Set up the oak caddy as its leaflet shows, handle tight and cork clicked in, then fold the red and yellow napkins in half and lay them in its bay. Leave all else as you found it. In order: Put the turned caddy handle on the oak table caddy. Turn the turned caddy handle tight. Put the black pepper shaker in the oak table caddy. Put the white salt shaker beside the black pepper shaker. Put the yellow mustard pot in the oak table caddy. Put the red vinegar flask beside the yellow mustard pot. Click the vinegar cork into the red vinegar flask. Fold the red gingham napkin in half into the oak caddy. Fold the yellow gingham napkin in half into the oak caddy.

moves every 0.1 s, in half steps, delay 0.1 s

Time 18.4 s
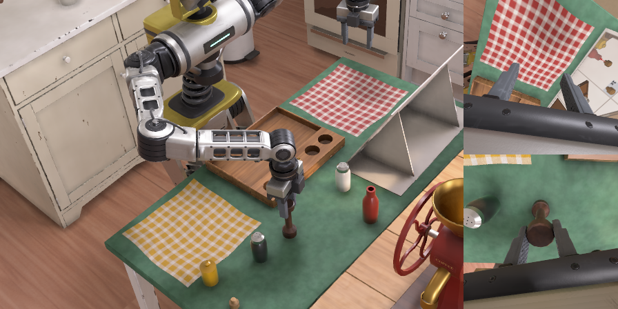C542 R499805538500600500547500588036e427739539 L559779676500600500588500452064e542742744

R506450536500492500490e503468503
R511456567500482500500
R515466591500476500500
R518472599501474501500
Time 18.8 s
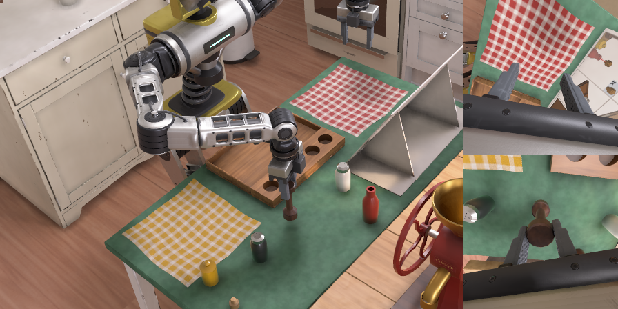C542 R501796551500600500537500593036e430733540 L559779676500600500588500452064e542742743

R519476601501474501500
R519476601500474500500
R516478601500474500500
R516478601500474500500
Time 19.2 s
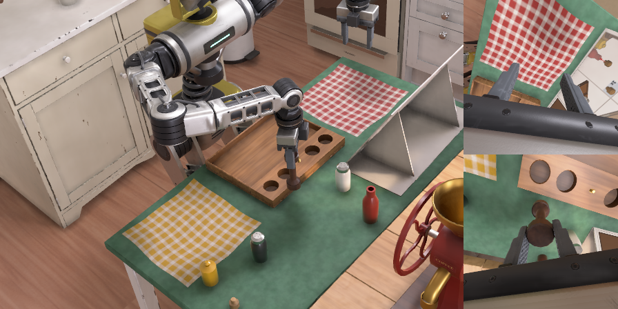C542 R505791573500600499518501598036e439731543 L559779676500600500588500452064e542742743

R518480599501476501500
R518482599503476500500
R515498582501478499500e547490529
R509522553500486500500
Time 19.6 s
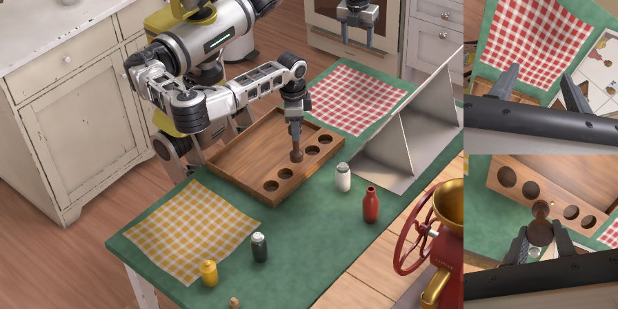C542 R508788593500600500500500600036e451728550 L559779676500600500588500452064e542742743

R504532524500494500500
R501524507
R500510500
hold
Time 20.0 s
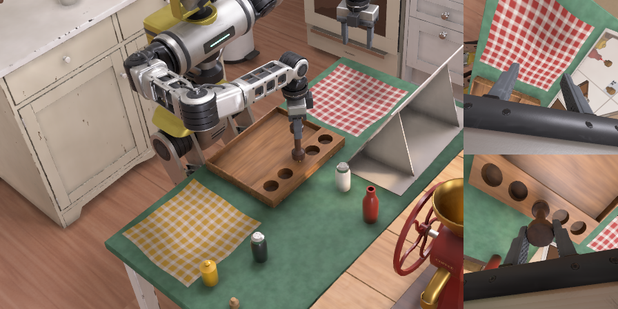C542 R509793596500600500497500600036e453730551 L559779676500600500588500452064e542742744

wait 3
R500502500
R500504500
R500508500
R500510500
